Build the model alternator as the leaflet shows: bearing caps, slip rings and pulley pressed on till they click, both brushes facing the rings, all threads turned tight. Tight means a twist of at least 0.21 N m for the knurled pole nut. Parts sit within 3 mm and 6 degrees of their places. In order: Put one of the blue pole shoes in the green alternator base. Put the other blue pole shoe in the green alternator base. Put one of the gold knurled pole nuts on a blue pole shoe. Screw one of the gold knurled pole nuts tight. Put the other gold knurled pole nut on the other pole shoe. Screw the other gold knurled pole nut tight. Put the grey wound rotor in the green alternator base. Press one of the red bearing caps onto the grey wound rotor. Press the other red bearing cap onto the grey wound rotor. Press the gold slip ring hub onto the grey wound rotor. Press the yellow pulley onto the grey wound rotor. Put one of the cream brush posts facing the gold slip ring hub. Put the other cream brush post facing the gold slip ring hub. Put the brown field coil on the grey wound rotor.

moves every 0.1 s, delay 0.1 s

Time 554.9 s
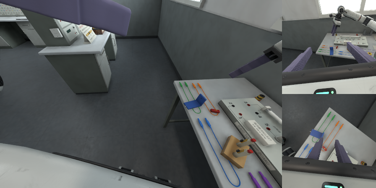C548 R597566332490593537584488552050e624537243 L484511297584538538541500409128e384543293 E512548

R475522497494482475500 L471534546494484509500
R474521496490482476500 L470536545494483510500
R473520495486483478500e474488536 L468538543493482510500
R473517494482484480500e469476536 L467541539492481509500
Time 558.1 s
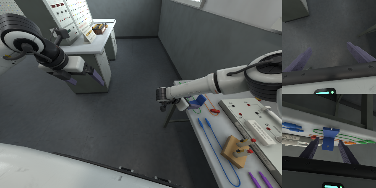C548 R578619334583550523473500596070e567534286 L431582335501591542600500497128e370552274 E512548

R522513506e518516496 Le500501500
R517511505e515514496
R511507503
hold
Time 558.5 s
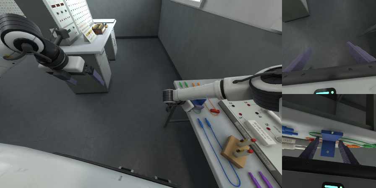C548 R587624336583550524473500596070e574540285 L431582335501591542600500496128e370552274 E512548

hold
hold
R501501501501500501460
hold
R501501500500500500500
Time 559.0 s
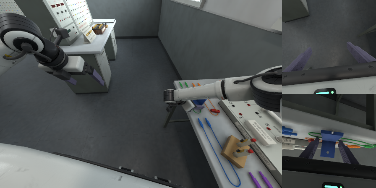C548 R587624336583551524473499596070e575541285 L431582335501591542600500497128e370552275 E512548

hold
hold
hold
hold
